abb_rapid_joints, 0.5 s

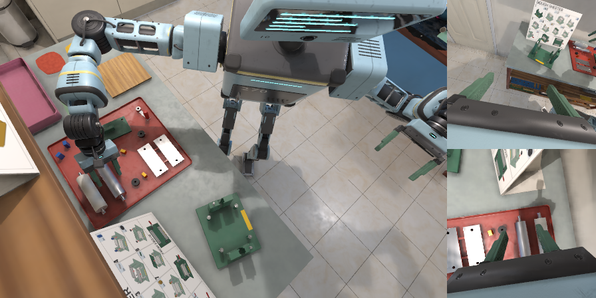R joints 57 93 -38 107 -88 56 -36, 468 -508 165, 41 14 -90, 72 -66 22, 58. L joints 22 60 50 134 -76 90 -5, 366 368 352, 58 -52 -62, -67 -75 1, 110. Torso joints 413. Base. Camera 664 -170 947, -41 4 -91, -10 99 9
T_ROB_R: MoveAbsJ [56.6,93.3,-38.4,106.7,-87.5,56.4,-36.1], vmax, fine, tool0;
T_ROB_R: g_MoveTo 58.1;
T_ROB_L: MoveAbsJ [21.5,60.4,49.7,134.0,-75.8,90.3,-5.5], vmax, fine, tool0;
T_ROB_L: g_MoveTo 110.0;
Set_torso [412.6];
Set_base [0.0,0.0,0.0];

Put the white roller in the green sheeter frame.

T_ROB_R: MoveAbsJ [54.1,86.0,-39.5,90.3,-92.3,56.1,-46.2], vmax, fine, tool0;
